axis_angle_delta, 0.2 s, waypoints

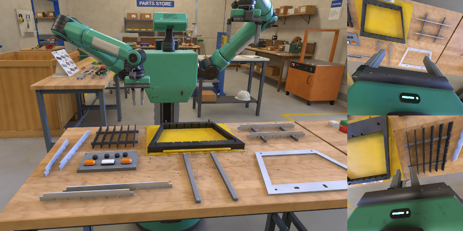R 428 -175 181, 0 -1 -100, 0 -100 1, 24. L 487 277 464, 0 0 -100, 0 100 0, 110. Base. Camera 1516 -127 509, -93 10 -34, 11 99 1

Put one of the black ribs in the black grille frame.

right position: -1.8 -2.4 -9.2; rotation: 0.90 -0.41 0.10 0.3
left position: 0.0 0.0 0.0; rotation: 0.93 -0.38 -0.03 0.1
base: 0.0 0.1 0.0
